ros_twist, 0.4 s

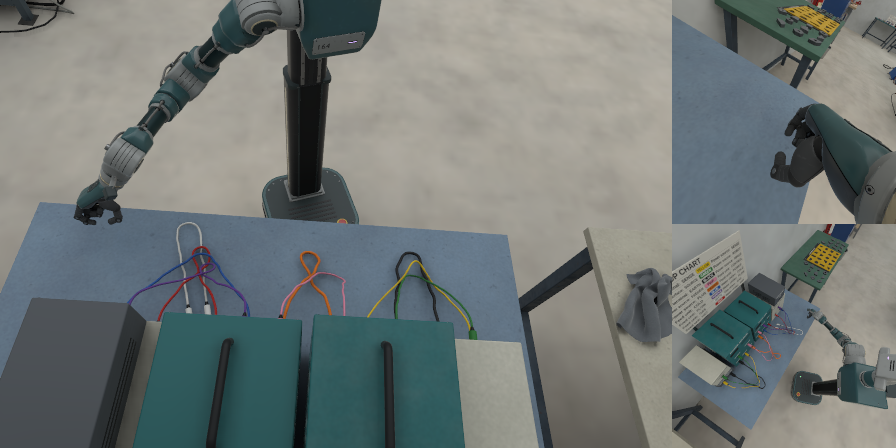R 280 -666 57, 30 -5 -95, -19 -98 0, 16, tips 18 25 108, 17 69 108, 6 44 74, -10 40 66, -22 39 60. Base. Camera 973 -333 1108, -44 21 -87, 31 95 8

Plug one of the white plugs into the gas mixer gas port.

twist: {linear: {x: 0.043, y: 0.228, z: 0.001}, angular: {x: -0.02, y: 0.00, z: -0.08}}
gripper: {position: 0.017}
thumb: {thumb_x: -0.002, thumb_y: 0.001, thumb_z: -0.005}
index: {index_x: 0.000, index_y: 0.000, index_z: 0.000}
middle: {middle_x: 0.000, middle_y: 0.000, middle_z: 0.000}
ring: {ring_x: 0.000, ring_y: 0.000, ring_z: 0.000}
little: {little_x: 0.000, little_y: 0.000, little_z: 0.000}
cmd_vel: {linear: {x: 0.000, y: 0.000}, angular: {z: 0.000}}
